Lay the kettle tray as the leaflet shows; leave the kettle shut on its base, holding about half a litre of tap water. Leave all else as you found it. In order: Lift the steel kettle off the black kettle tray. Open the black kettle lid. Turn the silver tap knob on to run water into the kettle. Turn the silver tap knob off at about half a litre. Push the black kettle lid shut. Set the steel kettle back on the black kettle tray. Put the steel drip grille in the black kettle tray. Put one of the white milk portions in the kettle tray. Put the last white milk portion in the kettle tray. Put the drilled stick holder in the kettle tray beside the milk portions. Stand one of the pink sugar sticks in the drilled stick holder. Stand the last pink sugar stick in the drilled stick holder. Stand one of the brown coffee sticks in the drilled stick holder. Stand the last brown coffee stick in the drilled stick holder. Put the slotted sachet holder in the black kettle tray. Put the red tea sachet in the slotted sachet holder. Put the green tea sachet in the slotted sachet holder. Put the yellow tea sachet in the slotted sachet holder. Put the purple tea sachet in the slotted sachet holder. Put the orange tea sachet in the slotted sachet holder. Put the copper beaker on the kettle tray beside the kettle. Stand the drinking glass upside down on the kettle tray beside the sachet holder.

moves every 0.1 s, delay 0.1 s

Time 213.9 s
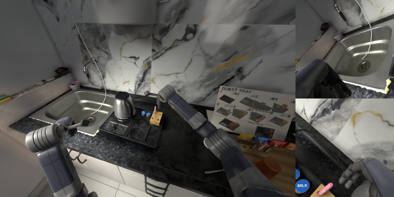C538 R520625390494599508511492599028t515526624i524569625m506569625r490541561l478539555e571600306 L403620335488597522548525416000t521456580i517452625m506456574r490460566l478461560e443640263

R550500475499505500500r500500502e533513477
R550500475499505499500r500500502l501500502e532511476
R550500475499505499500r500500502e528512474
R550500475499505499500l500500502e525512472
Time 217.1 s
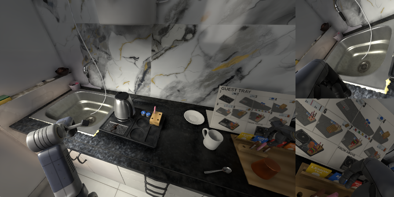C538 R653627326501600502553498585029t515525624i524569625m506569625r490541566l479539559e611613241 L402620335488597522548525416000t521456580i517452625m506456574r490460566l478461560e442640263

hold
hold
hold
hold
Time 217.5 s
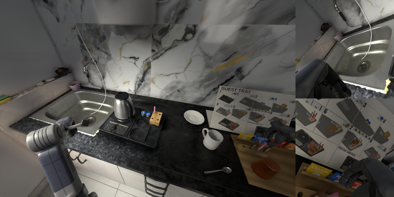C538 R653627326501600502553498585029t515525624i524569625m506569625r490541566l479539559e611613241 L402620335488597522548525416000t521456580i517452625m506456574r490460566l478461560e442640263

hold
hold
hold
R499511498t500501500i500498500m500498500
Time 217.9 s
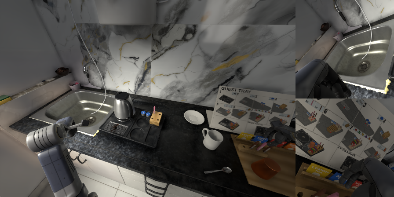C538 R653627326501600502553498585029t515525624i524569625m506569625r490541566l479539559e611613241 L402620335488597522548525416000t521456580i517452625m506456574r490460566l478461560e442640263

R499522498500501499500t500504500i500495500m500495500
R499522498i500495500m500495500
R499515498t500504500i500494500m500495500
R499508498t500503500i500494500m500495500
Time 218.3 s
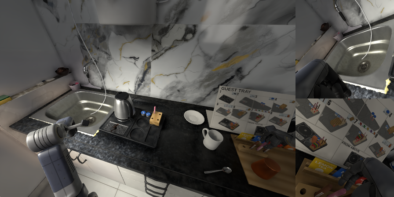C538 R653635326502600502554497584020t515529624i524564626m506564626r490541566l479539559e608617240 L402620335488597521548525416000t521456580i517452625m506456574r490460566l478461560e442640263

R499502499t500503500i500494500m500495500
Rt500503501i500494500m500495500
Rt500504501i500494500m500495500
Rt499505500i500494500m500494500
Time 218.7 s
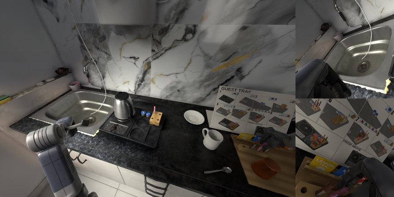C538 R653636326502600502554497584010t516532625i524557626m506558626r490541566l479539559e607618240 L402620335488597522548525416000t521456580i517452625m506456574r490460566l478461560e442640263

Rt499507500i500494500m500494500
Rt500503499i499497499m500497499
R499497499t501506498i499497498m500498498
R499489499t501511496i498497498m500496497r500500497l501501498
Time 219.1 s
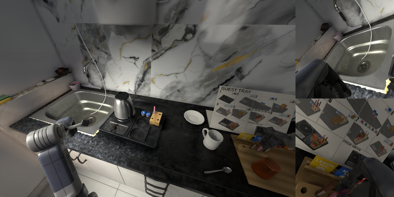C538 R653636326502600502554497584003t515535625i524552626m506554626r490541566l479539559e607618240 L403620335488597522548525416000t521456580i517452625m506456574r490460566l478461560e442640263

R499480499t501512496i499496498e510489501
R499474499t501508498i499496499r500500497l501500497
R499469499r500500497l500500498
R498459500t500507498l500500498
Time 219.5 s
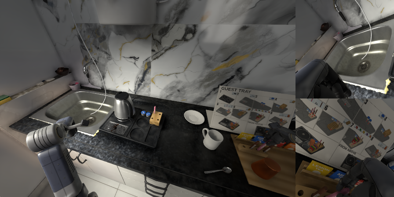C538 R653627326502600502554497584002t516537624i524553626m506554626r490541563l479539557e610615240 L402620335488597521548525416000t521456580i517452625m506456574r490460566l478461560e442640264

R496453500r500500497l500500498
R484455505500498500500e515476510
R471464510500497500500r500501497l500501498e511481511
R459480514500496500500e503493512
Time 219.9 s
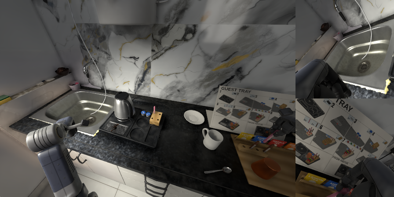C538 R648609328502600502552497585002t515536625i524552626m506554625r490540559l479540554e616606244 L402620335488597522548525416000t521456580i517452625m506456574r490460566l478461560e442640264

R452494517500495500500e498502514
R450500518501495500500t501509497r499501498l500501498e495506516
R450501518501496500500t501510497i499496498m500495497e495505516
R449502518501496500500i498495498m500494497r500501499e495503518
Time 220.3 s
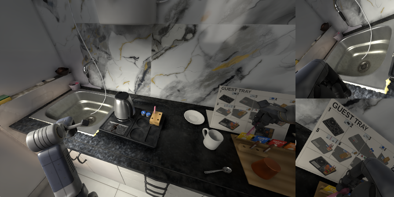C538 R628606335502600503546496589002t515537624i524552626m506554625r490542557l478541552e616605249 L403620335488597521548525416000t521456580i517452625m506456574r490460566l478461560e442640264

R449502517500495500500m500495497r500501499e495502521
R450501517500495500500t500508498i499496499e495501523
R450501518501495501500m499496498e494499524
R450501518501495501500
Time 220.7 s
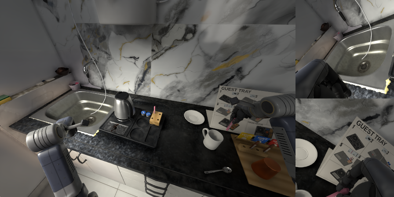C538 R606607343502600504540496591002t515536625i524553626m507554625r490543556l478541551e614606258 L403620335488597521548525416000t521456580i517452625m506456574r490460566l478461560e442640264

R450501518501495500500
R450501518501495500500
R449502518500495500500e488494531
R449502518500495500500e487492531
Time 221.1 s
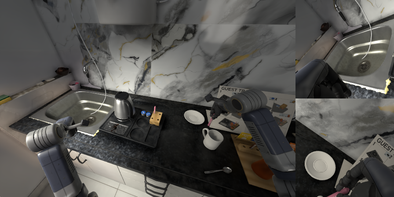C538 R584608351501600505533495594001t515537625i524552626m506554625r490543556l478541551e610605270 L403620335488597522548525416000t521456580i517452625m506456574r490460566l478461560e442640263

R450501518501496500500e484493531
R451501517501496500500e482494531
R450501517501495500500e480493531
R450502518501495500500
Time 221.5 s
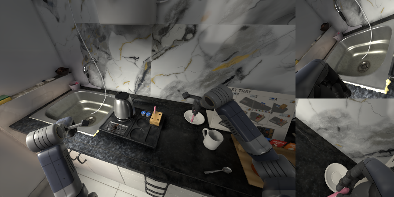C538 R563609360501600505527494596001t515537625i524552626m506554625r490543556l478541551e603602283 L403620335488597521548525416000t521456580i517452625m506456574r490460566l478461560e442640263

R450502518501495500500
R451501518501495500500
R450501517501495500500e472490526
R450501517501495500500e471488524
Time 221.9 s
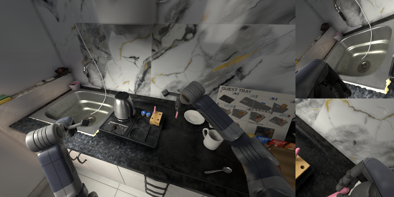C538 R541610368501600506519494598001t515537625i524552626m506554625r490543556l478541551e592599296 L403620335488597521548525416000t521456580i517452625m506456574r490460566l478461560e442640263

R451501517501496500500e468489523
R451502518501496500500t501509497i499496498m500495498e466490521
R452504517501495500500t501510496i498495497e465491518
R457511515501495501500t501511496i498495498m500494497e469496512
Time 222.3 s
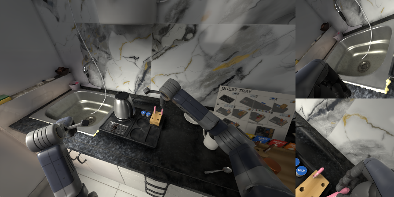C538 R519611376501600507513493599001t515537624i524552625m506555625r490543556l478541551e578594306 L403620335488597521548525416000t521456580i517452625m506456574r490460566l478461560e442640263

R465521512501497501500
R481527507t500509497
R495527501501499500500
R501516499t500508498i499495498
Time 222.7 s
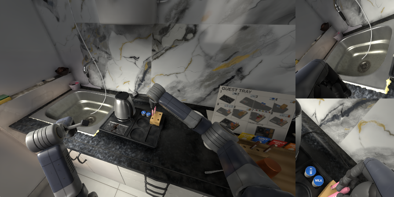C538 R506620381501600507509493599001t515538624i524552626m506554625r490543556l478541551e567594309 L403620335488597522548525416000t521456580i517452625m506456574r490460566l478461560e443640263

R502505498t500506498i499496498m500495498
hold
Ri499497499m500496498
hold
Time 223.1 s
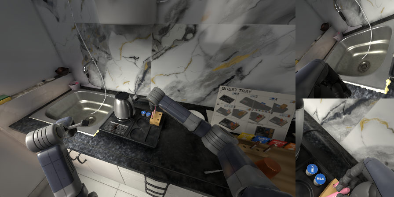C538 R506623381501600508508492599001t515537624i524552625m506554625r490543556l478541551e567597308 L403620335488597522548525416000t521456580i517452625m506456574r490460566l478461560e442640263

hold
R502500499
R503500499
R502499499
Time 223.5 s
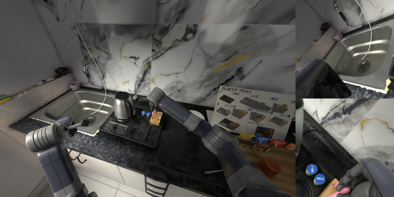C538 R507623381501600508508492599001t515537624i524552625m506554625r490543556l478541551e568597308 L403620335488597521548525416000t521456580i517452625m506456574r490460566l478461560e442640263

hold
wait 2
R500501499499500500500
R499502498498500501500
R499503498
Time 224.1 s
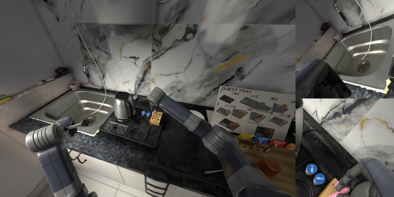C538 R507623381501600507508493599001t515537624i524552625m506554625r490543556l478541551e568597308 L403620335488597522548525416000t521456580i517452625m506456574r490460566l478461560e442640263

R500506499
R500510499
R501514499
R501515499
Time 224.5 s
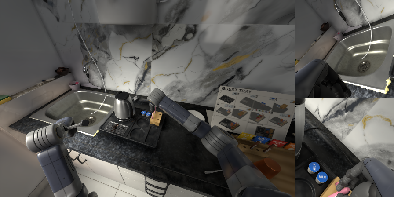C538 R506626380500600506508494599001t515537624i524552625m506554625r490543556l478541551e567599307 L403620335488597522548525416000t521456580i517452625m506456574r490460566l478461560e442640263

R501514499e501503498
R500510499
R500505499
R500502499
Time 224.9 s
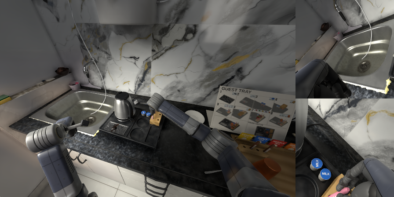C538 R507633380500600506508494599001t515537624i524552625m506554625r490543556l478541551e568601306 L403621335488597522548525416000t521456580i517452625m506456574r490460566l478461560e442640263

R501500499
hold
hold
Rt499503499i500498499m500498499
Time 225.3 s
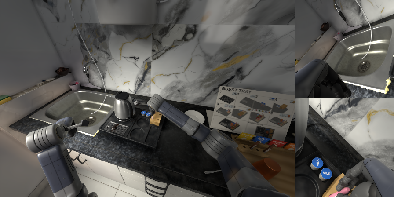C538 R507633380500600506508494599001t515537624i524552625m506554625r490543556l478541551e568601306 L403621335488597521548525416000t521456580i517452625m506456574r490460566l478461560e442640263

Rt500499500i500499500m500499500
R500498499t500499500i500502500m500501500
R500497499t500498500i500503500m500503500
R501489499t500497500i500504500m500504500
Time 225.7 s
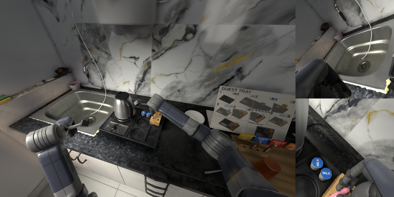C538 R507633380500600506508494599004t515535624i524553626m506555626r490543556l478541551e568601306 L403621335488597521548525416000t521456580i517452625m506456574r490460566l478461560e442640263

R502480498t500492500i501512500m500509500r500499502l500499501
R506477496500502500500t500490500i499514500m500512500r500497503l500499504
R514480493500504500500t500493500m500509500r500498506l500499503
R529488489500507500500r500499504l501499505
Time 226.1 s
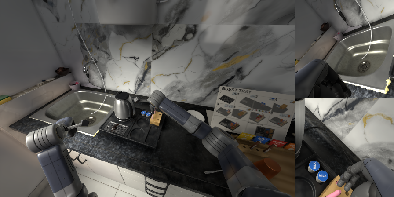C538 R508627380500600506509494599021t515528624i524564625m506564625r490541558l478541553e568599307 L403621335488597522548525416000t521456580i517452625m506456574r490460566l478461560e443640263

R542496484499511500500i500501500l501499504e526506489
R549500481499513500500r500500502l501499504e529509485
R550501480499513500500r500500502l500500502e528511482
R550501480499513500500r500500502e527511480
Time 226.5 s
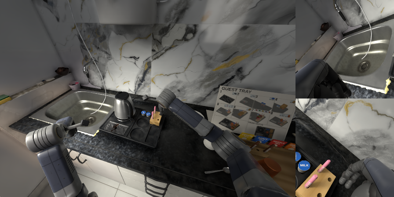C538 R524623374500600506524494597029t515525624i523569625m506569625r490540562l479539558e578601303 L403620335488597521548525416000t521456580i517452625m506456574r490460566l478461560e442640263

R550501480499513500500r500500502l500500501e525510479
R550501480499513500500r500500502e524509478
R549501481499513500500e522509477
R549501481499513500500e520508477
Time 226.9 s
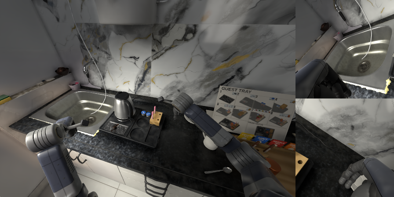C538 R546624366501600505543495590029t515525624i524569625m506569625r490540565l478539560e590606293 L403620335488597522548525416000t521456580i517452625m506456574r490460566l478461560e442640263

R549500480499513500500e519508475
R550501480500512500500e518507475
R550501481500512500500e517506475
R549501481499513500500e514505476
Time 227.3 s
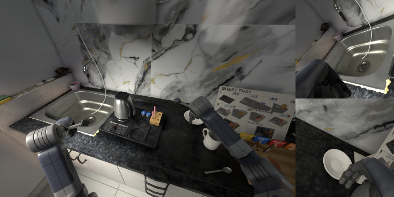C538 R567625358501600504559496580029t515525624i524569625m506569625r490540566l478539560e598609282 L403620335488597522548525416000t521456580i517452625m506456574r490460566l478461560e442640263

R549500480499513500500e512504476
R549500480499513500500e511504476
R549500481499513500500e510503477
R549501481500513499500e509502478
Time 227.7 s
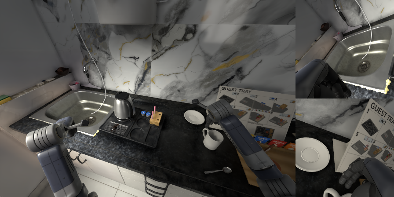C538 R589625350501600503574497567029t515525624i524569625m506569625r490540566l478539560e604612271 L403620335488597522548525416000t521456580i517452625m506456574r490460566l478461560e442640263

R549501480500513499500e509501479
R549500480499513500500e508500481
R549499481499513500500e507499483
R549500481500513500500e506498484
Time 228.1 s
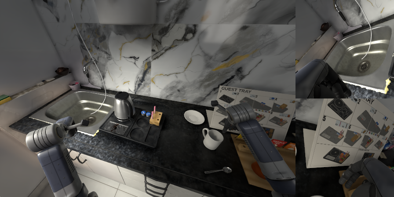C538 R611626341501600502586498552029t515525624i524569625m506569625r490540566l478539560e608613261 L403620335488597521548525416000t521456580i517452625m506456574r490460566l478461560e442640264

R549501481500513500500e506497485
R549500480500513500500e506496487
R547500481499512500500e506495490
R539500484499510500500e505495493
